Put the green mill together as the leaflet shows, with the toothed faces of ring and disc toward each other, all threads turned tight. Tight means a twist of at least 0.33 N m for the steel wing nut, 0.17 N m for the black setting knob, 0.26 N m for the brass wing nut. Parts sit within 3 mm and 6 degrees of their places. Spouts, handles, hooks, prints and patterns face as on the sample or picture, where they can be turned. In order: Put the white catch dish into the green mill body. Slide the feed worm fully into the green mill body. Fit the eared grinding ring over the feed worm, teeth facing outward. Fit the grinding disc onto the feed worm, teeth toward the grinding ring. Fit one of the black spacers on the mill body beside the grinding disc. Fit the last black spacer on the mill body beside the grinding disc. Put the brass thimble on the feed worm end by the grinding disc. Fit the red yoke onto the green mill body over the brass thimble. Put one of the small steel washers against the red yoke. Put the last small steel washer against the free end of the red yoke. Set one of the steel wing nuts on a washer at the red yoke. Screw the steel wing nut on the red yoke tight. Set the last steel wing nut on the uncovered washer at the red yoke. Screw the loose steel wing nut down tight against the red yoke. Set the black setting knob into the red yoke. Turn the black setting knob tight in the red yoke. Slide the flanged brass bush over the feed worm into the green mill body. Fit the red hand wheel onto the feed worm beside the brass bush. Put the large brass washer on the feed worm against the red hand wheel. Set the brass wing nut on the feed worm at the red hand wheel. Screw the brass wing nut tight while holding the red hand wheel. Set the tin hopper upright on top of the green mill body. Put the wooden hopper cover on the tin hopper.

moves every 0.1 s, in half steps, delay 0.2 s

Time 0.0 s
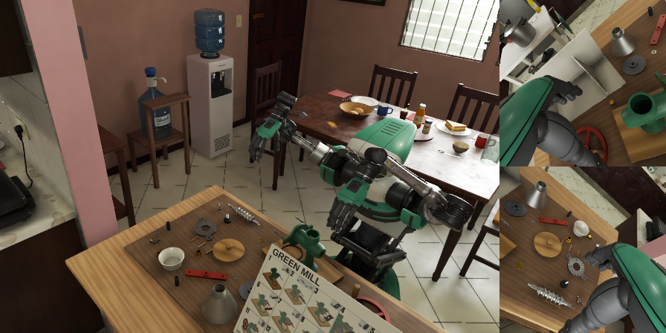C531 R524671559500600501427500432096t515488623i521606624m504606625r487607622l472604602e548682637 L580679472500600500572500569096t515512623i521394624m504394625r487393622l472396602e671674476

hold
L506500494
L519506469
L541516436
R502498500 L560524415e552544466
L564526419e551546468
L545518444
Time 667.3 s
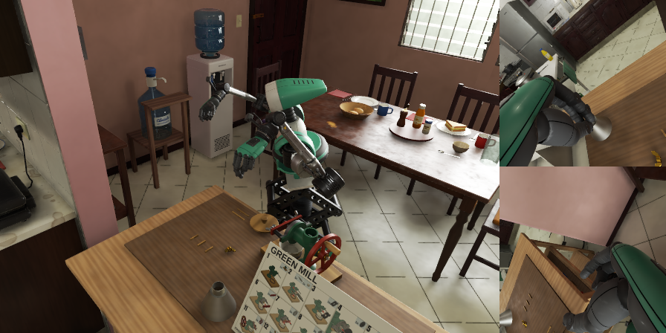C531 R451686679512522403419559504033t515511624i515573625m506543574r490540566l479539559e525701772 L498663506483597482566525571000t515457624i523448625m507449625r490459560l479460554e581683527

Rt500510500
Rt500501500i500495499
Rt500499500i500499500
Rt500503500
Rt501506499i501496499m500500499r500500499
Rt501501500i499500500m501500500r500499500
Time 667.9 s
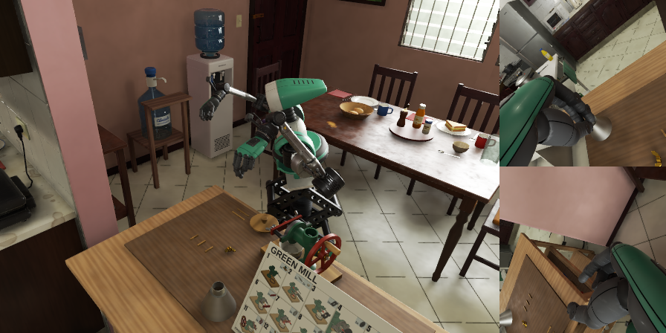C531 R451686679512522403419559504021t515520624i515568625m506543574r490540566l479539559e525701772 L498663506483597482566525571000t515457624i523448625m507449625r490459560l479460554e581683527

Rt500501500i500499500m501500500
Rt500505499i500495499m500500499r500500499l500500499
Rt500501500i500501500m499500500r500501500l500500501
hold
Rl500500501
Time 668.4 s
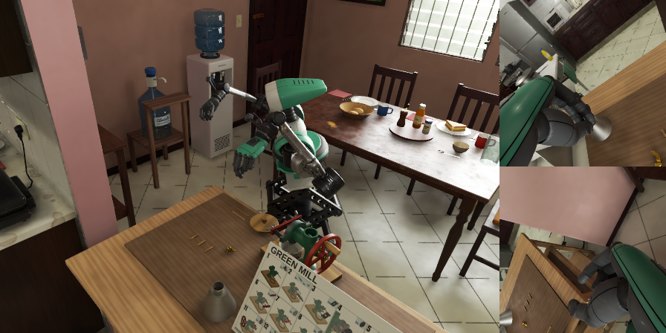C531 R451686679512522403419559504012t515527624i516564625m506543573r490540566l479539559e525701772 L498663506483597482566525571000t515457624i523448625m507449625r490459560l479460554e581683527

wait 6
B500500501
B500500506
B500500515
R502498500 L500500500 B500500526
B500500535
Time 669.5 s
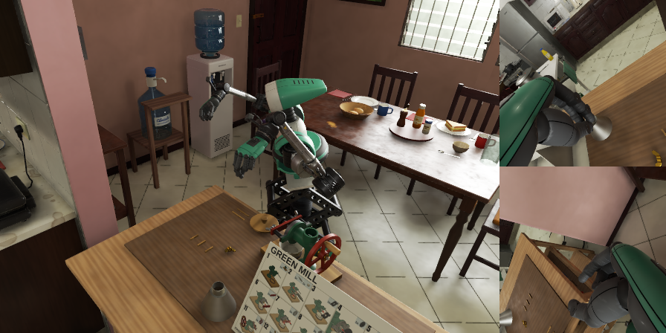C531 R450686677514522403419559502016t515525624i515568625m506543574r490541566l478539560e523701771 L501662505484597482565525572000t515457624i523448625m507449625r490459560l479460554e583683527

B500500543
B500501551
B500501559
B500501565
B500500571
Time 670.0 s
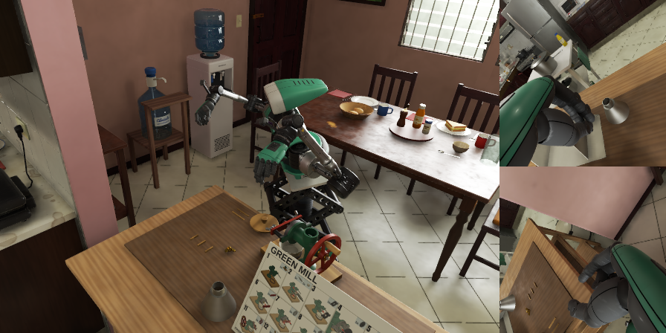C531 R448686656529522407420559489016t515525624i515568625m506543574r490541566l478539560e504701761 L526663494487597479552525582000t515457624i523448625m507449625r490459560l479460554e603683530

B500500576
B500500580
B500501583
B500501585
B500501586
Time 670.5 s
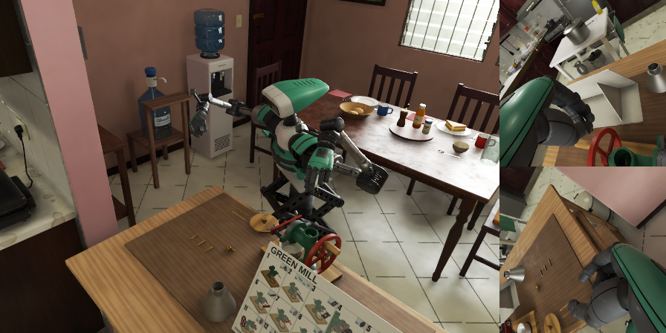C531 R451686620553522418426559468016t515525624i515568625m506543574r490541566l478539560e477701737 L570663486493597476528525593000t515457624i523448625m507449625r490459560l479460554e635683542

B500500586
B500500585
B500500582
B500501578
B500501574
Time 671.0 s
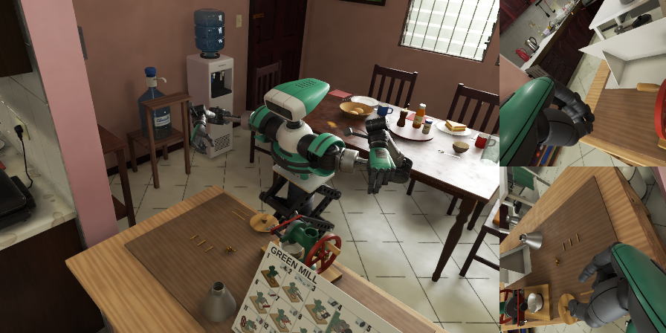C531 R465686587574522436438559449016t515525624i515568625m506543574r490541566l478539560e456701703 L616663491500597475501525597000t515457624i523448625m507449625r490459560l479460554e665683564

B500501569
B500500562
B500500555
B500500547
B500501539
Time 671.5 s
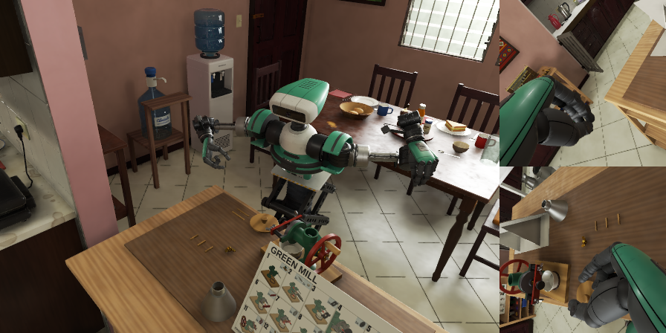C531 R485686561587522457452559435016t515525624i515568625m506543574r490541566l478539560e447701672 L655663505506597476477524594000t515457624i523448625m507449625r490459560l479460554e684683588

B500500530
B500500521
B500500512
B502500504
B510497500
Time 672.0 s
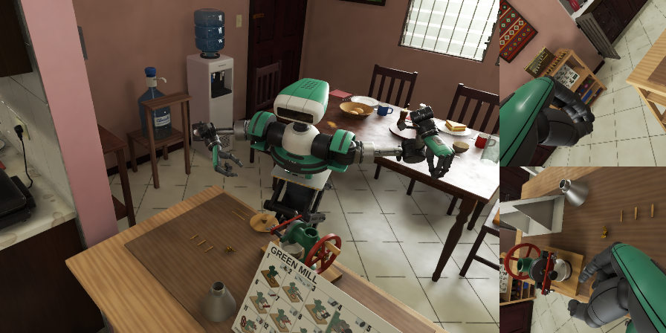C531 R496686551592522467461559430016t515525624i515568625m506543574r490541566l478539560e446701659 L672663516509597477466525591000t515457624i523448625m507449625r490459560l479460554e689683599

B519495499
B525494500
B523494500
B515496500
hold
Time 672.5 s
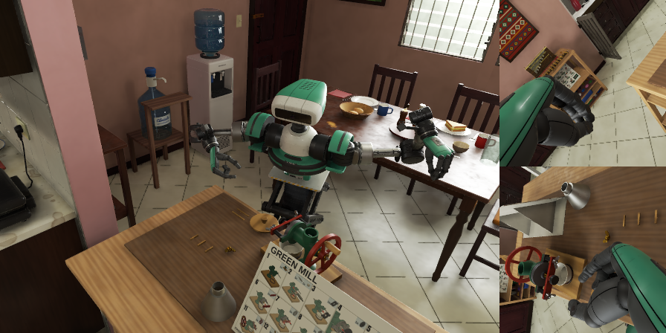C531 R489687543592522467461559430016t515525624i515568625m506543574r490541566l478539560e440701652 L665663508509597477466524591000t515457624i523448625m507449625r490459560l479460554e683683592

hold
hold
hold
hold
hold
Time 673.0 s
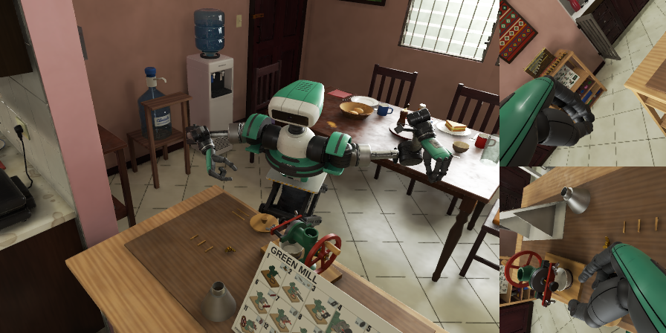C531 R489686543592522467460559430016t515525624i515568625m506543574r490541566l478539560e439701651 L665663508509597477466525591000t515457624i523448625m507449625r490459560l479460554e683683591

hold
hold
hold
hold
R498508492498494506500
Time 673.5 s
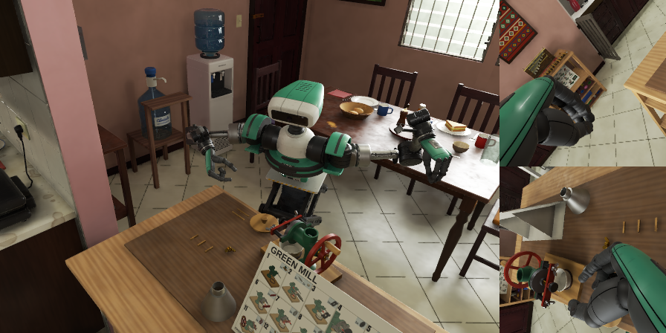C531 R489686543592522467460559430016t515525624i515568625m506543574r490541566l478539560e439701651 L665663508509597477466525591000t515457624i523448625m507449625r490459560l479460554e683683591

R497516484495486514500
R499524476491480522500
R499528472489478527500
R497532470489476527500
R497532472489474527500
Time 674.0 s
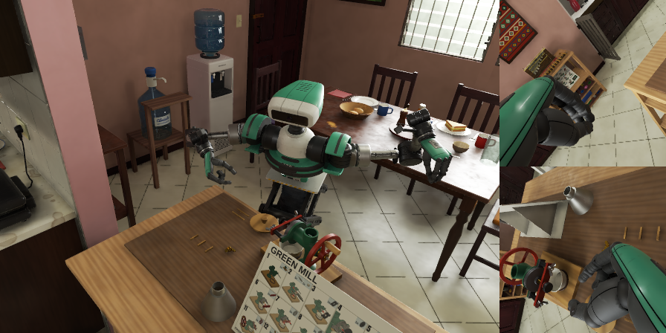C531 R489690539592532476462551423016t515525624i515568625m506543574r490541566l478539560e439703644 L665663508509597477466525591000t515457624i523448625m507449625r490459560l479460554e683683591

R499530472489474529500
R499530472489476529500
R499530470489476529500
R499532470489476529500
R499532472489476529500
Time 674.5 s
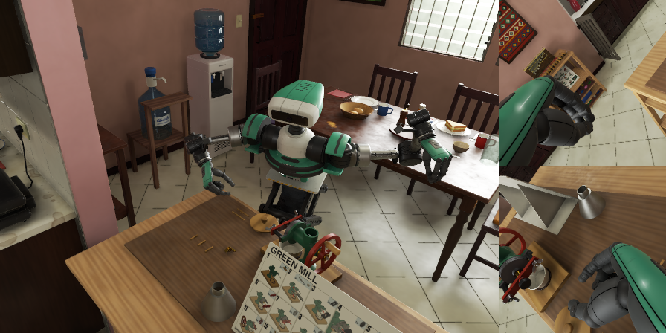C531 R488700532583555493471533410016t515525624i515568625m506543574r490541566l478539560e441705633 L665663508509597477466525591000t515457624i523448625m507449625r490459560l479460554e683683591

R499532472487476527500
R501532472487476527500
R501532472489476529500
R501530472489476529500
R501532474489474529500
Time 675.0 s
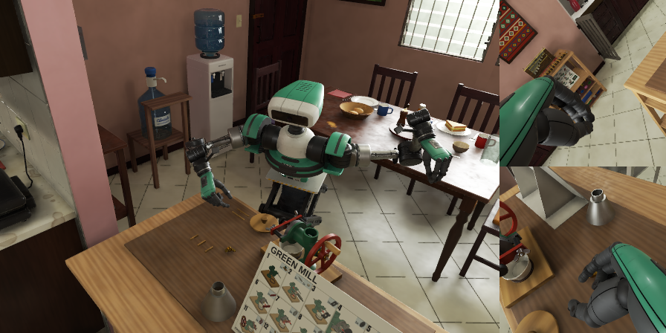C531 R487709525569572502484519403016t515525624i515568625m506543574r490541566l478539560e444706624 L665663508509597477466525591000t515457624i523448625m507449625r490459560l479460554e683683591

R501532474489474529500
R501534474489476529500
R501532472487476527500
R501532474487476527500e511494477
R501532474489476529500
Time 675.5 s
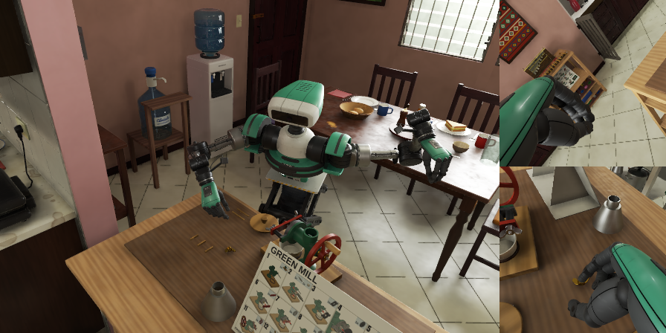C531 R486719517545589508505507400016t515525624i515568625m506543574r490541566l478539560e448706616 L665663508509597477466525591000t515457624i523448625m507449625r490459560l479460554e683683591

R501532474489476529500
R503534474489474529500
R501534474487474529500
R501534476487476527500
R501534476489476527500
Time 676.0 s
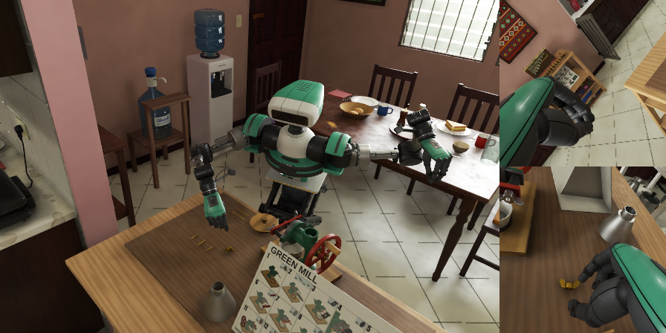C531 R486728510519598506527501404016t515525624i515568625m506543574r490541566l478539560e452706609 L665663508509597477466525591000t515457624i523448625m507449625r490459560l479460554e683683591

R501530480491480524500
R501522484493484518500
R502512490494490510500
hold
hold
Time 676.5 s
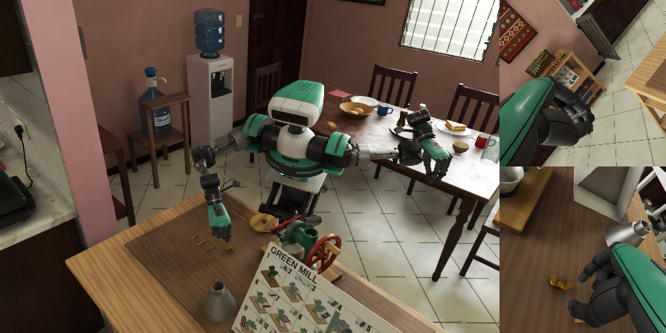C531 R485735505500600500542500409016t515525624i515568625m506543574r490541566l478539560e454707606 L665663508509597477466525591000t515457624i523448625m507449625r490459560l479460554e683683591

hold
R508512500500502500500
R518528497
R524544495500504500500
R522550495
R514546497
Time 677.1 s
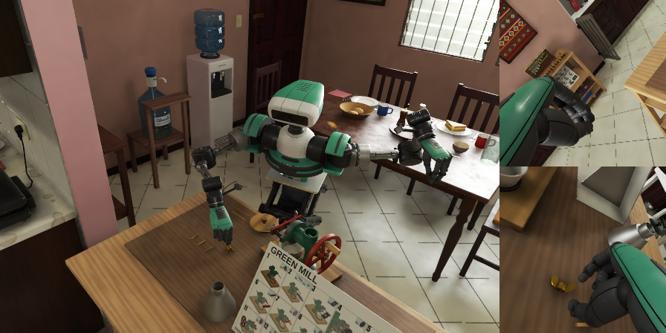C531 R488740504500600500541500409016t515525624i515568625m506543574r490541566l478539560e455709606 L665663508509597477466525591000t515457624i523448625m507449625r490459560l479460554e683683591

R506534500
R500516502
hold
hold
hold
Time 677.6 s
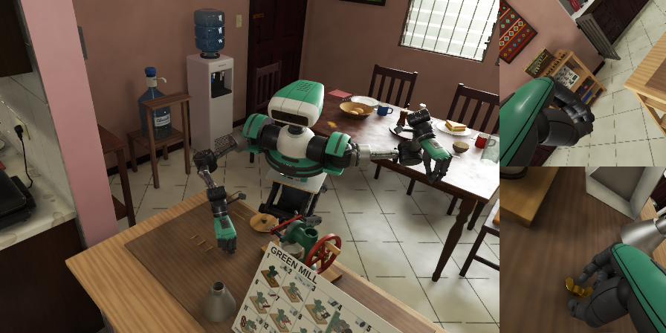C531 R490747504500600500540500408016t515525624i515568625m506543574r490541566l478539560e456712606 L665663508509597477466525591000t515457624i523448625m507449625r490459560l479460554e683683591

R500500500
R500502500
hold
R500502500
hold
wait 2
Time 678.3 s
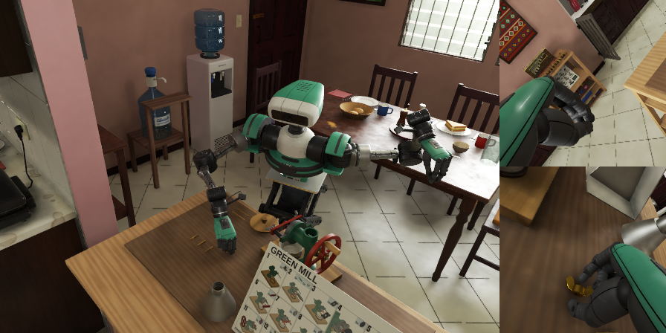C531 R490748504500600500540500408016t515525624i515568625m506543574r490541566l478539560e456713606 L665663508509597477466525591000t515457624i523448625m507449625r490459560l479460554e683683591

hold
hold
Ri500501500
R500502500i499501500
hold
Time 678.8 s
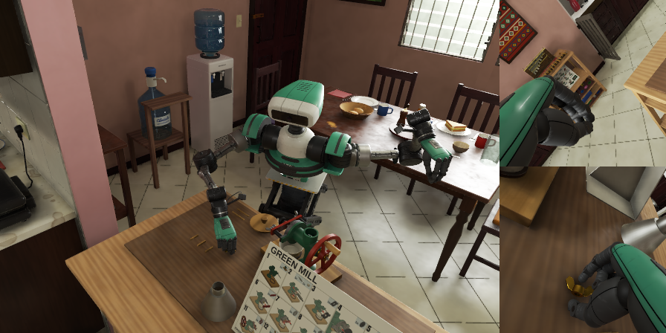C531 R490748504500600500540500408016t515525624i515568625m506543574r490541566l478539560e456713606 L665663508509597477466525591000t515457624i523448625m507449625r490459560l479460554e683683591

hold
Ri499502501
R498502500
hold
hold
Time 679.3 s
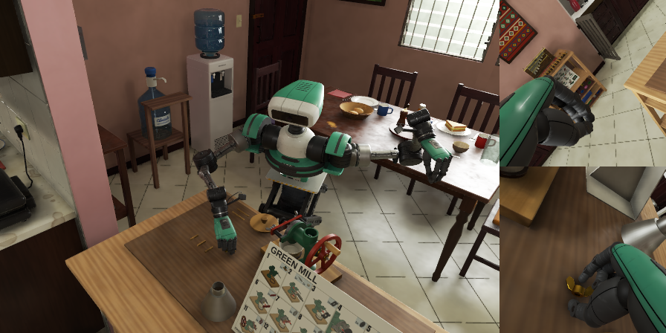C531 R490748504500600500540500408016t515525624i515568625m506543574r490541566l478539560e456713606 L665663508509597477466525591000t515457624i523448625m507449625r490459560l479460554e683683591

Ri500503500
hold
hold
hold
Ri499503501
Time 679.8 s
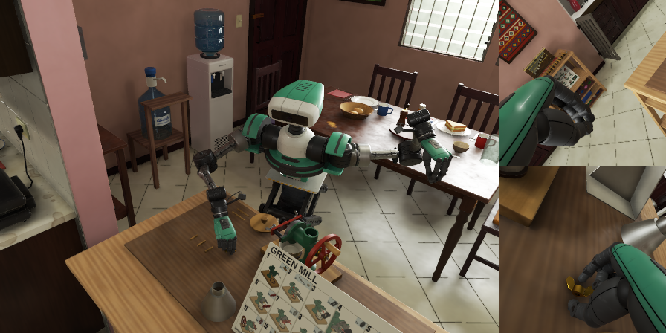C531 R490748504500600500540500408016t515525624i515568625m506543574r490541566l478539560e456713606 L665663508509597477466525591000t515457624i523448625m507449625r490459560l479460554e683683591

Rt500504500i500497500
Ri500496500
Rt500504500i500495500
Rt500504500i500495500
Ri500494500
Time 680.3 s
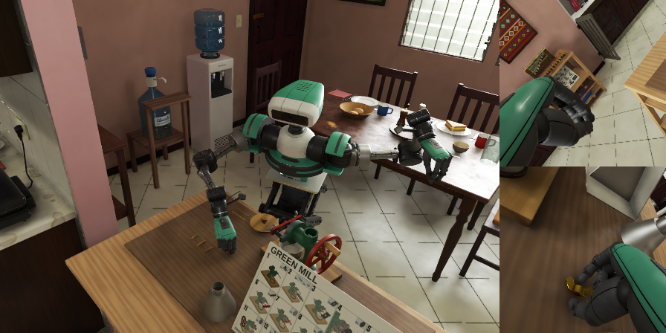C531 R490748504500600499540499408012t515528624i515567626m506543574r490541566l478539560e456713606 L665663508509597477466525591000t515457624i523448625m507449625r490459560l479460554e683683591

Rt499503500i500493499
Rt500503500i501492499
Rt500503500i501492499
Rt500503500
Rt500503500i501493499
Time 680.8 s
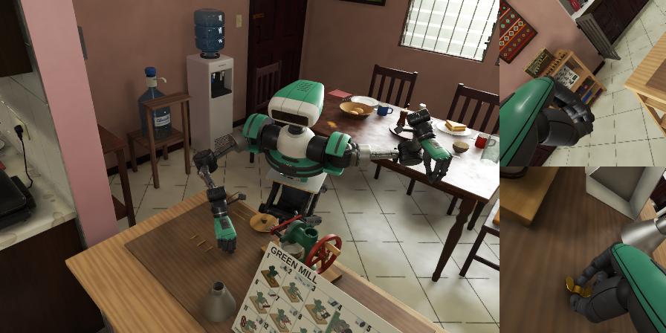C531 R490748504500600499540499408005t515533624i515562626m506543574r490541566l478539560e456713606 L665663508509597477466525591000t515457624i523448625m507449625r490459560l479460554e683683591

Rt500504500i501493500
Rt500504500
Rt500502500i501492499
Rt500504498i501493497r500500499l500500499
Rt501509496i502488495m500500497r500500497l501500498
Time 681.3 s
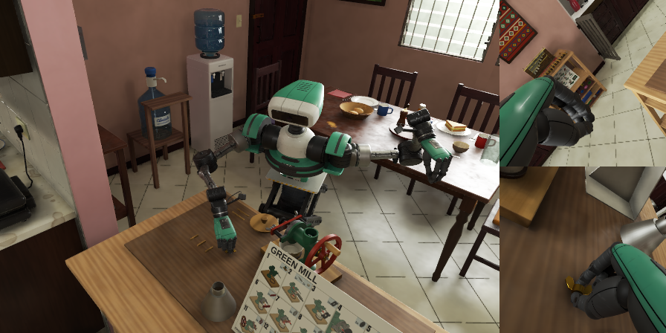C531 R490748504500600499540499408000t515536625i516557627m506543574r490541566l478539560e456713606 L665663508509597477466525591000t515457624i523448625m507449625r490459560l479460554e683683591

Rt501514495i502486494l501500497
Rt501513496m500500497r500500497
Rm500500497r500500497l501501497
Rm501500497
Rm501500497r500500497l501500498
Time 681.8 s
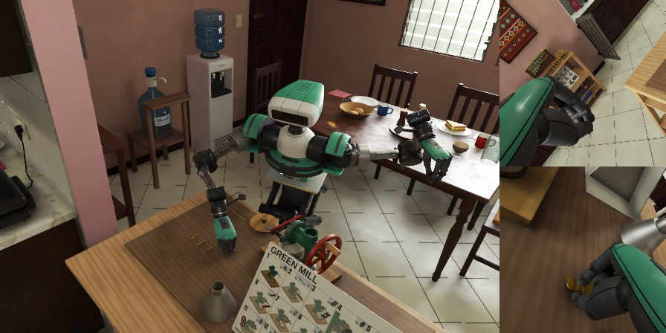C531 R490748504500600499540499408000t515537624i516556626m506543570r490541562l479539556e456713606 L665663508509597477466525591000t515457624i523448625m507449625r490459560l479460554e683683591

Rm500500497l500500498
R500500502m500500497r499500497l500500498
R500490502
R500482502t502511496m500500497r500501498l500501498
R500474500e496484498
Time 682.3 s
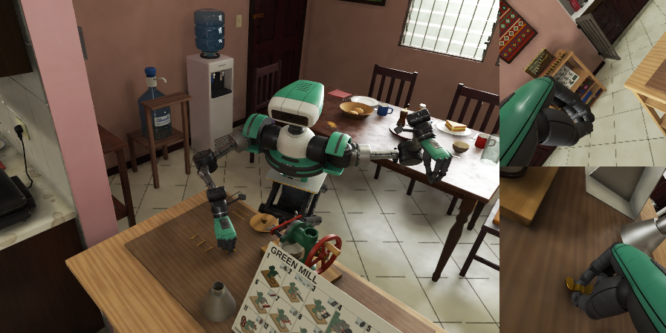C531 R490748504500600500540500408000t515537624i516555626m507544566r490540559l479540553e456713606 L665663508509597477466525591000t515457624i523448625m507449625r490459560l479460554e683683591

R500474500e496482496
R500470500m500501499r499501499l500501499
R500466500
R500458500
R500460500r500501499
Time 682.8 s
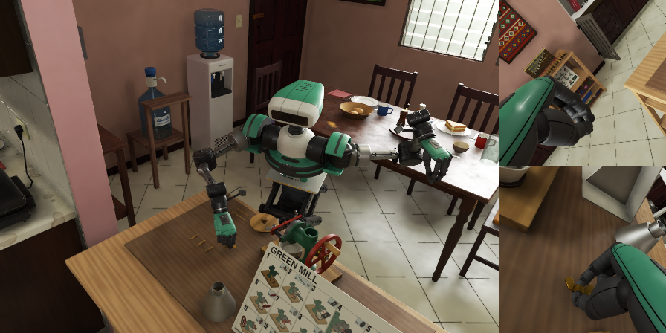C531 R490740504500600500540500408000t515537624i516555626m507545563r490542557l478541551e455709605 L665663508509597477466525591000t515457624i523448625m507449625r490459560l479460554e683683591

hold
R500494500
hold
hold
Lt500498499i500500501
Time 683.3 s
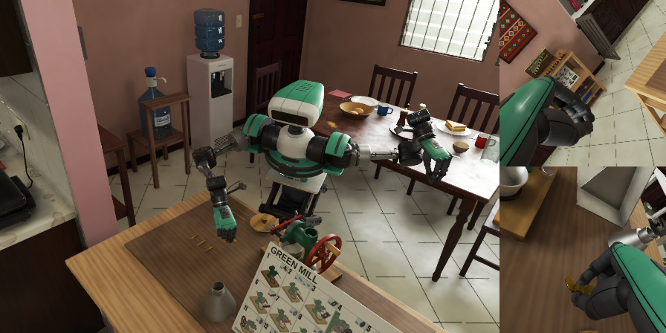C531 R490735504500600500540500408000t515537624i516555626m507545563r490543556l478541551e455707605 L665663508509597477466525591000t515457624i524448625m507449625r490459560l479460554e683683591

Lt499508502i501488503m499506495r500500501
Lt499525503i498469503m498513477r500500502l500500501
Lt497545501i496460501m499511460l500500502
Lt501538499i493462497m500501458r500500502
Lt501531496i494475495m501496476r500500502l500500502
Li495488496m501497492
Lm501498497r499500502l500500502
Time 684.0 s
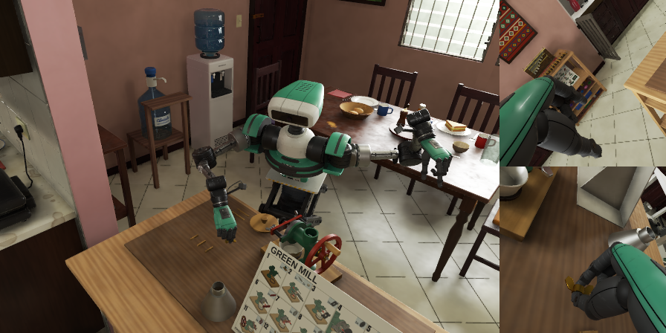C531 R490735504500600500540500408000t515537624i516555626m507545563r490543556l478541551e455707605 L665663508509597477466525591059t515503626i518400626m505458578r491459563l479460556e683683591

Lt500504499r499500502
Lr500500502
Ll500501501
hold
R502496502500500498500 Lt500497501i500508502
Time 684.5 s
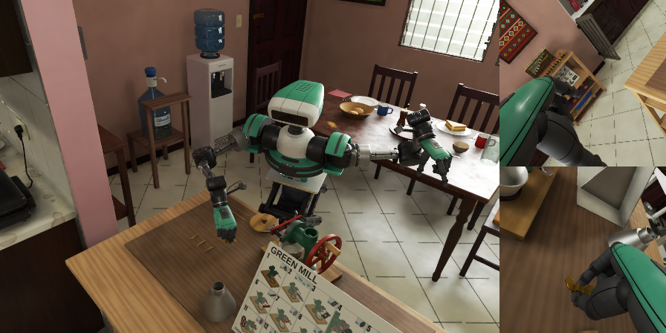C531 R490735504500600500540500408000t515537624i516555626m507545563r490543556l478541551e455707605 L665663508509597477466525591072t515513623i515395624m506457575r490459566l478460559e683683591

R508486506504500492500 L494500502500506500500t500492502i500514502
R518474509507498484500 L486498503500516500500t500489501i500516501
R529462515511494475500 L478498503500524498500t500488501i500512500
R535452518515492471500 L472500503500532498500t500489500i500510500
R539448520516492467500 L466500506502536498500t500489500i500512500
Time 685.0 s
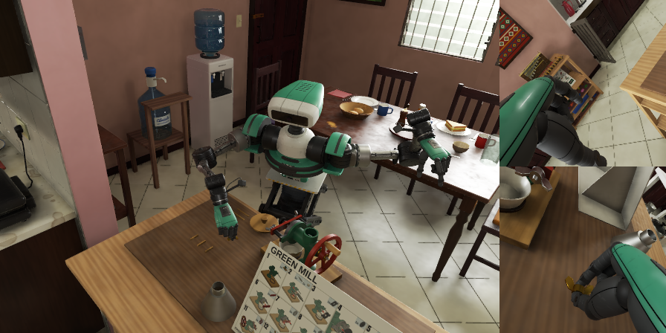C531 R495730507513599506542500409000t515537624i516555626m507545563r490543556l478541551e456706604 L661662508507597476478525594050t515500625i515413625m506457575r490459566l478461559e683684591

R539446520516494465500 L464498506502538498500t500490500i500512500
R541448520516494465500 L460498506500538500500t500490500i500512500
R541448520516492465500 L456500506500538500500t500491500i500512500
R541448522516492465500 L452500506500538502500t500491500i500506500
R541448522516492465500 L448500506502540502500t500490500i500506500
